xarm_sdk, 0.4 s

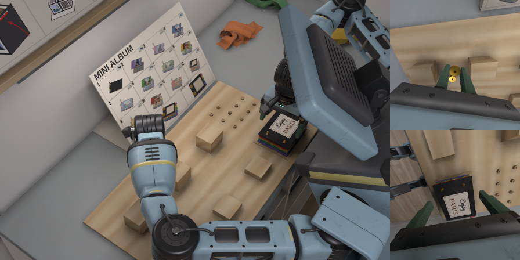R 372 -103 93, 1 -2 -100, 100 0 1, 110. L 565 263 84, 1 2 -100, -33 -94 -2, 24. Base. Camera 15 846 1224, 37 -53 -76, -82 -58 0
right.set_servo_cartesian([372.4, -103.3, 93.3, 179.5, 1.4, 90.2])
right.set_gripper_position(850)
left.set_servo_cartesian([565.0, 263.3, 84.4, -179.0, 0.0, -19.1])
left.set_gripper_position(187)
base.move(0.0, 0.0, 0.0)

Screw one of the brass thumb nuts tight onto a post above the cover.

right.set_servo_cartesian([385.4, -141.9, 154.7, 179.5, 1.3, 90.3])
left.set_servo_cartesian([516.1, 187.2, 113.2, -179.1, -0.3, -3.0])
left.set_gripper_position(140)
base.move(-0.2, 0.1, 0.0)
